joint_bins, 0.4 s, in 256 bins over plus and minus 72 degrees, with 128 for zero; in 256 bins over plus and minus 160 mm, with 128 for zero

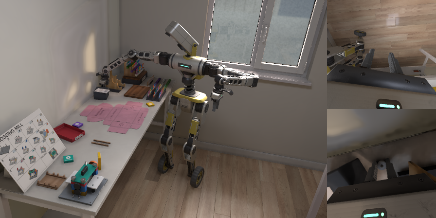R joints 75 87 -130 44 132 -45 18, 205 -766 17, 5 -17 -98, -96 -29 0, 24. L joints 75 87 -66 121 95 -97 -55, 331 369 229, 0 -2 -100, 100 0 0, 40. Torso joints 445. Base. Camera 2057 938 1072, -78 -44 -44, -52 85 6

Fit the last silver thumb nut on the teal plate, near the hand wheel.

139 138 136 139 102 122 140 32 128 128 128 128 128 128 128 93 128 128 128 128
